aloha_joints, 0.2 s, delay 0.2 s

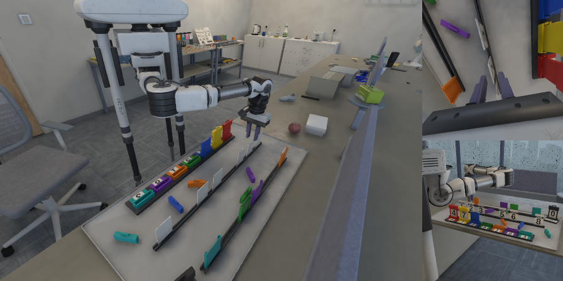R joints 12 95 -89 106 95 -90 -21, 609 321 113, 0 0 -100, -91 -41 0, 26. Torso joints 577. Base. Camera 1147 -172 567, -73 39 -56, 46 89 2
[0.209, 1.650, -1.558, 1.846, 1.654, -1.566, -0.361, 0.23, 0.577, 0.000, 0.000, 0.000]

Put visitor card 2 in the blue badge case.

[0.209, 1.639, -1.568, 1.845, 1.641, -1.559, -0.363, 0.23, 0.577, 0.000, 0.000, 0.000]
